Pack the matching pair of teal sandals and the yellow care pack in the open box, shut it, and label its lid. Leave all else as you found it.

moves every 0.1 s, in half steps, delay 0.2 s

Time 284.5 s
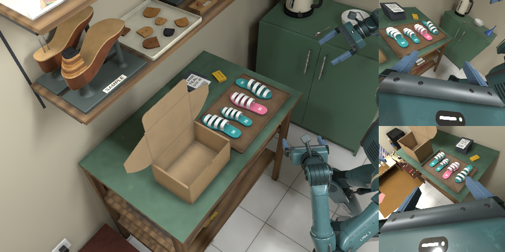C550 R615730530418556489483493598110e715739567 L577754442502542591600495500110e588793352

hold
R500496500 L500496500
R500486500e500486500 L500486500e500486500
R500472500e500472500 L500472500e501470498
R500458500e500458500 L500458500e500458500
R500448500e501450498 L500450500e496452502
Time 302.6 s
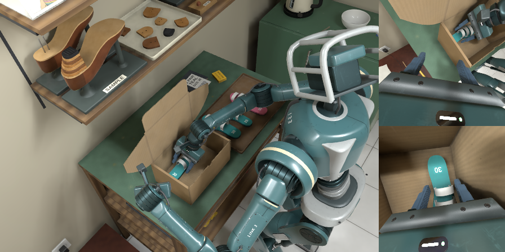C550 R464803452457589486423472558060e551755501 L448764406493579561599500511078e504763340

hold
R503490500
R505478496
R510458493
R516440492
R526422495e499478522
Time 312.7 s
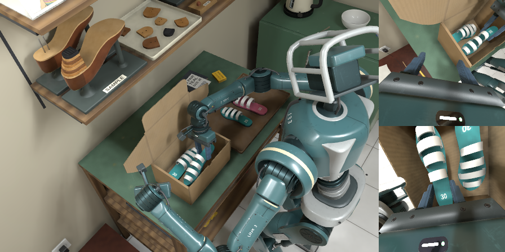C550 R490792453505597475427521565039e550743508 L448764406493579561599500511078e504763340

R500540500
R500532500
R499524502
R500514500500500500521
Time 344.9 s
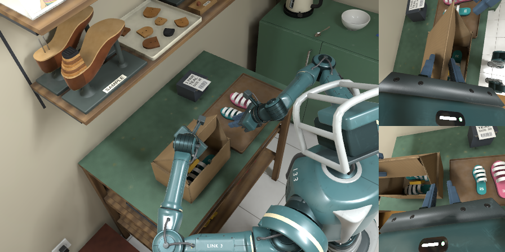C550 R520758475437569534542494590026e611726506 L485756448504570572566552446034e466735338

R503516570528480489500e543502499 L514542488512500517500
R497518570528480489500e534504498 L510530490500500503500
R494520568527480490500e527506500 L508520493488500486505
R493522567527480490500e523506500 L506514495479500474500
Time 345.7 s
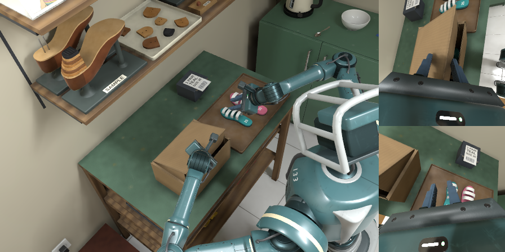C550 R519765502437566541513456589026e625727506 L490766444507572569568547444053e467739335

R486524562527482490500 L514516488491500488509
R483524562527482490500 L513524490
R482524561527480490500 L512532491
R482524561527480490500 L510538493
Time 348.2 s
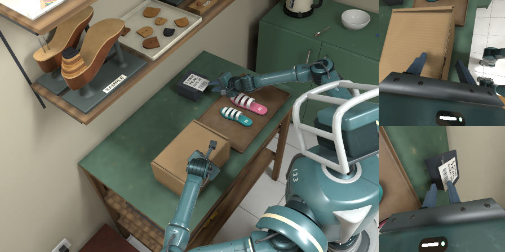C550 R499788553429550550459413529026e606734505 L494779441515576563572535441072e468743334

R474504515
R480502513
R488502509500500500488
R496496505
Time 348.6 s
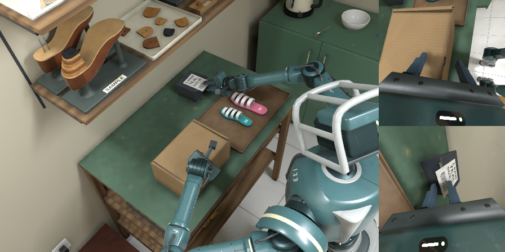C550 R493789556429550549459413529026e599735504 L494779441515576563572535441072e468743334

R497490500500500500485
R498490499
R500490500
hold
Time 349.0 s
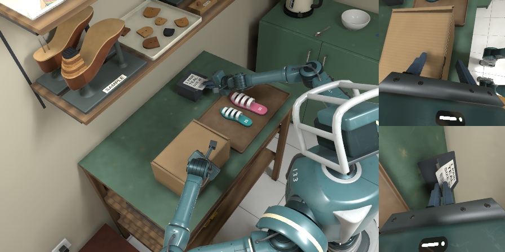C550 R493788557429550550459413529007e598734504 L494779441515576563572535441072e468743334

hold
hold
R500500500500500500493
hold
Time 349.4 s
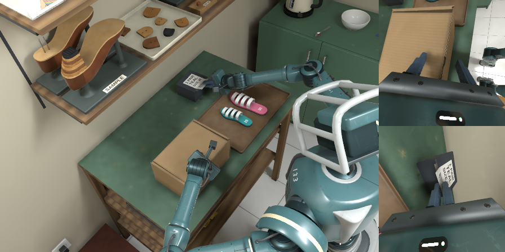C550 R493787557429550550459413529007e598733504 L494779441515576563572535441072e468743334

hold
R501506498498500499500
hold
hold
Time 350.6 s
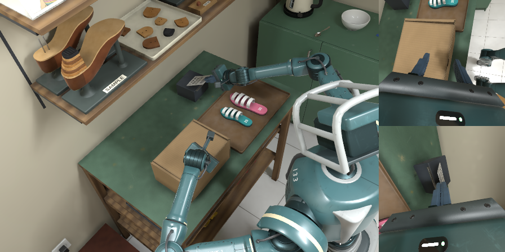C550 R495774550429550550459413529000e605725505 L491765441515578560575531441050e467736336

R494454408 L399500505478478486466
R493462402502502501500e498484499 L396504505476478485500
R490468400502502501500e485480496 L399504505475478486500
R486474398 L406504505477480488500
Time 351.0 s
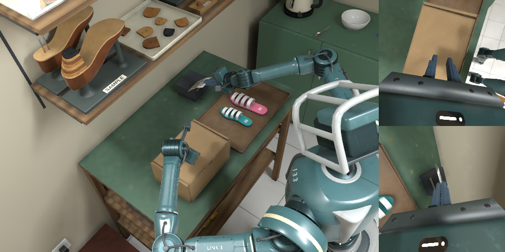C550 R494763529429549551460413529000e607721506 L469764442516587547586511450009e466733342

R485478399500502500500 L428504503483484490500
R485480399 L453502503489490494500
R486480398500502500500 L477500500494494498500
R486482398500502500500
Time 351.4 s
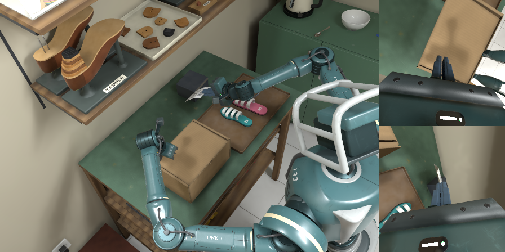C550 R491758510430549552461413529000e601718504 L456764443518590539590500457004e467730351

R485486396e438482479
R483488395500502500500
R482490397502502501500
R482492397
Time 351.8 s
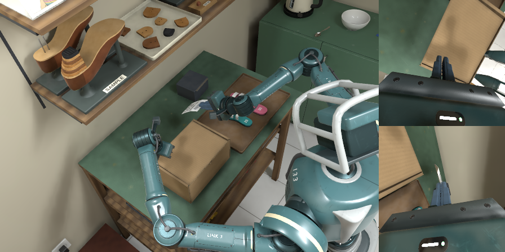C550 R488755488430548553462412529000e588715500 L455764443518591538591500458004e467730351

R482494397500502500500
R482494397
R484500401500502500500
R484504411
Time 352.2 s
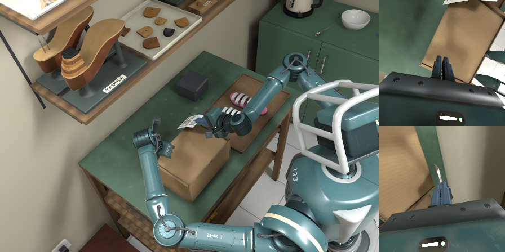C550 R484753463431548554462412529000e572715491 L455764443518591538591500459004e467730351

R489506432
R492506457
R496506479
hold
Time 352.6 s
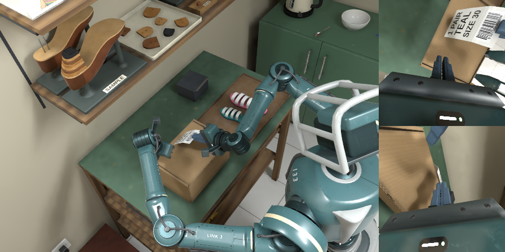C550 R481754450431547555463412529000e561715482 L455764443518591538591500459004e467730351

hold
R500500500
hold
R498506499
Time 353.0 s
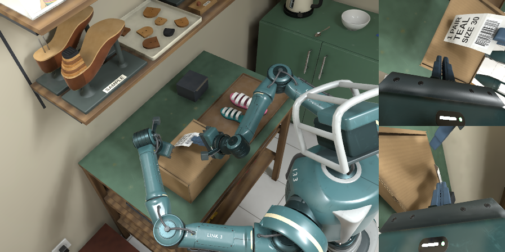C550 R481755450431547555463412529000e560716482 L455764443518591538591500459004e467730351

R497512500
R498524499 L507502510
R500532497 L518504523
R504534495 L536506542
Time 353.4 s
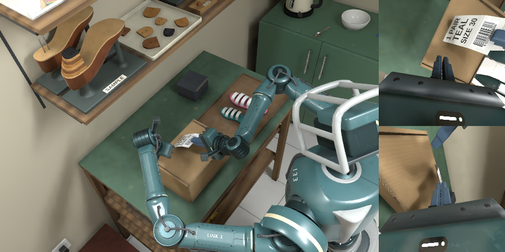C550 R481758450431547555463412529000e560717482 L456764444518591538591500459004e467730352

R509534494 L548508556
R512534491 L553512559500498500500
R512532491 L548516553
R509530492e493506492 L533524537
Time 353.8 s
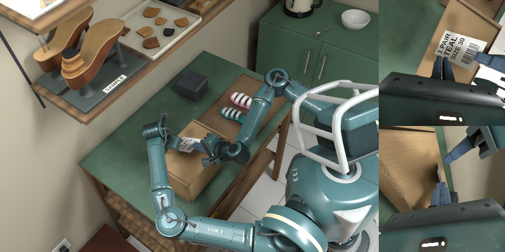C550 R482765448431547555463412529000e559721481 L465766454518591538591500459004e469730360

R509528492e493498492 L517530518
R508528493e491492488 L506532505
R506526495e491496488 L504530501
R505520496e495500494 L501526498
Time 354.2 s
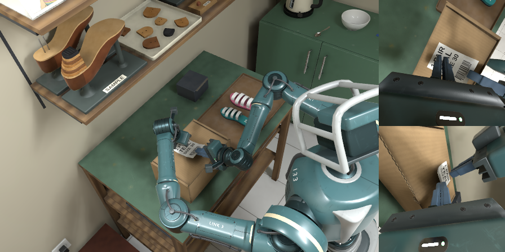C550 R484771447431547555463412529000e557721479 L470772459517591538591500460004e470733364

R504512498 L500520500
R504506498 L500514500
R501504498500500500512 L500512500
hold
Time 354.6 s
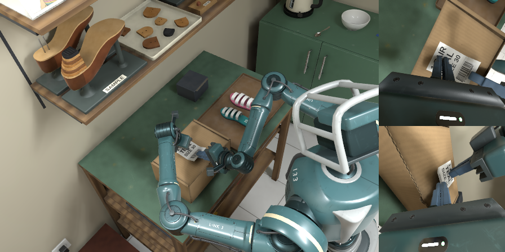C550 R484773447431546555463411529000e556721479 L470775459517590539591500460004e470735364

hold
hold
R500502500498500499500
R503502500
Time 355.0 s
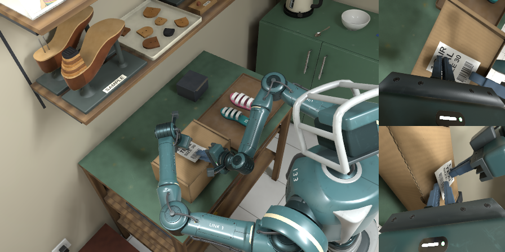C550 R485774446431546555464411528012e556722478 L470775459517590539591500460004e470735363

R505500496
R514498488e494484491
R523494482e494466488
R532488484e495468486
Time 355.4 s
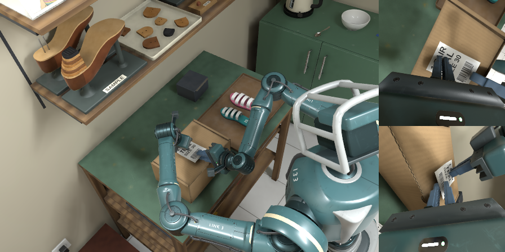C550 R486774445431547555463412529012e556721478 L470775459517590539591500460004e470735363

R542484487500500500518e500466490 L500510500
R558476496e509446494 L501502498
R571468508e522440507 L505492496
R580460517e534448521 L518490486
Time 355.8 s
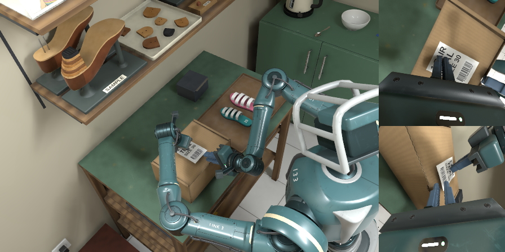C550 R495770442430547555463412529021e556712476 L470775459517590539591500459004e470735363

R578460519e538442516 L531490476
R561470515e533448509 L534502471
R539480511 L528510476
R520490507 L517516488
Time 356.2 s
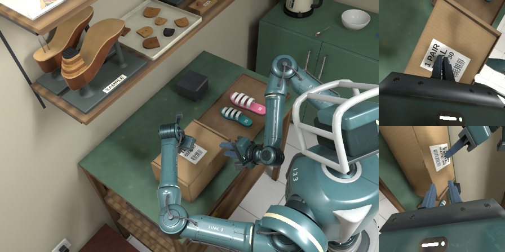C550 R512762445430547555463412529030e563700479 L476774454517591539591500460004e469735359

L507518498
hold
hold
L500506500
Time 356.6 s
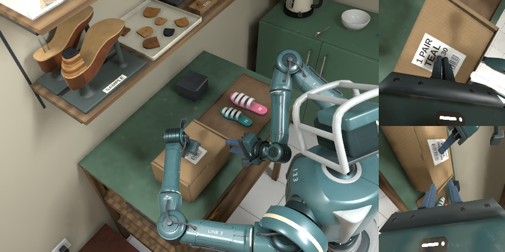C550 R513761446431547555463412529030e565698480 L477776453517590539592501460004e468736357

R499502502 L503498500
L509492494
L518488486
L527490478
L532498474
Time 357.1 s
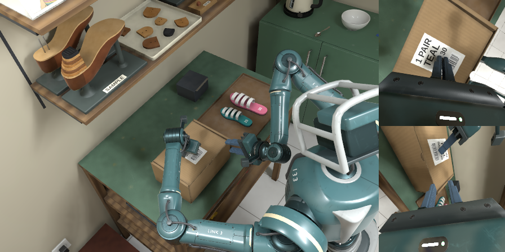C550 R513761446431547555463412529030e565699480 L478775452517591539591500459004e468735356

L528508479
L517514488
L508516496
L501516498
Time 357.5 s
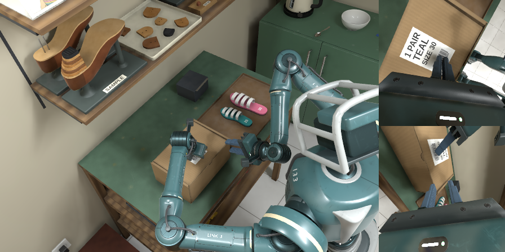C550 R513761446431547555463412529030e565699480 L484775447517591539591500460004e467736352

hold
hold
hold
hold
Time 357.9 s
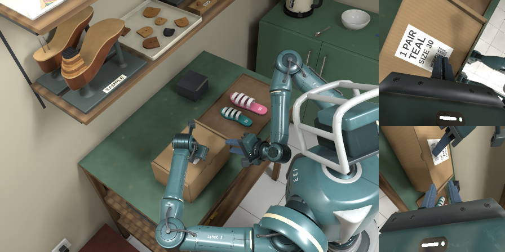C550 R513761446431547555463412529030e565699480 L485776447517590539591501460004e467736351

L500504500
L500494497498500499540
L497474488498500499540
L493454472500500500540e495474476
L486448452500500500540e493470452
L480448433500500500534
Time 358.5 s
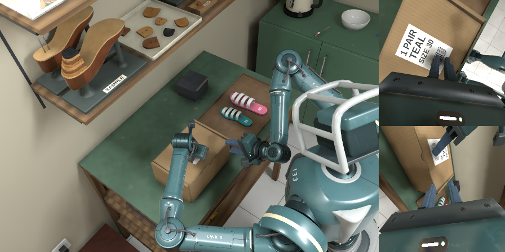C550 R513761446431547555463412529030e565698480 L484773445517591539591500460021e467734349

L477450420
L478448419
L477452420
L479456427
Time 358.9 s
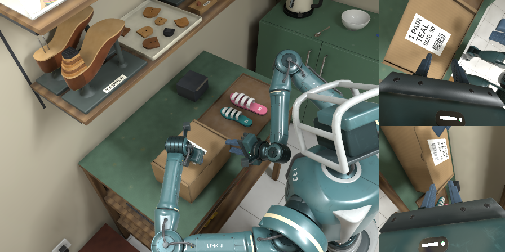C550 R513761446431547555463412529030e565698480 L480762431517591539592500460057e466729334

L485468444
L490478463
L496490482
hold
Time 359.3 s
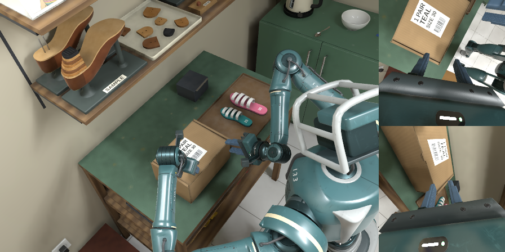C550 R513761446431547555463412529030e565698480 L476753416517590539592500460060e468727323

hold
hold
hold
hold
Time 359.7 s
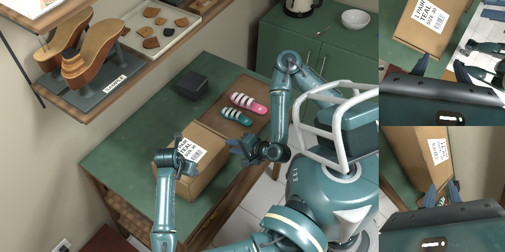C550 R513761446431547555463412529030e565699480 L476752415517591539591500460060e468727323

hold
hold
hold
hold
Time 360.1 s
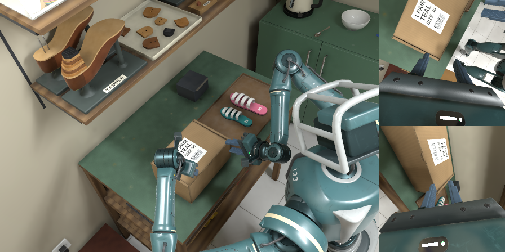C550 R513761446431547555463412529030e565699480 L476753415517591539591500460060e468727323

hold
hold
hold
hold
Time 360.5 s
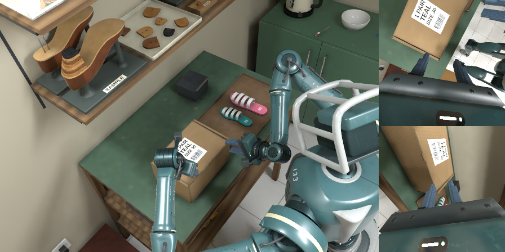C550 R513761446431547555463412529030e565699480 L476753415517591539591500460060e468727323

done
